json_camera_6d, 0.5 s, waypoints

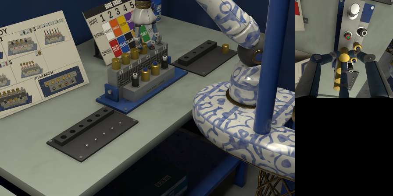R -16 -205 1826, -1 85 52, 53 44 -72, 24, tips 0 -19 146, 18 10 146, -17 10 146. Base. Camera 938, -1 -86 -52
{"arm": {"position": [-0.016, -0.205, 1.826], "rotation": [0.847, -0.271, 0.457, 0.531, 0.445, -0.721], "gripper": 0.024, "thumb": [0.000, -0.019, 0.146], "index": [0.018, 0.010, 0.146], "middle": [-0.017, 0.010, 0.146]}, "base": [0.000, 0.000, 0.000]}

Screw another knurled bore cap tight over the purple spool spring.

{"arm": {"position": [-0.017, -0.211, 1.821], "rotation": [0.698, -0.368, 0.615, 0.716, 0.366, -0.594], "gripper": 0.026, "thumb": [0.000, -0.020, 0.146], "index": [0.019, 0.010, 0.146], "middle": [-0.018, 0.010, 0.146]}, "base": [0.000, -0.001, 0.000]}
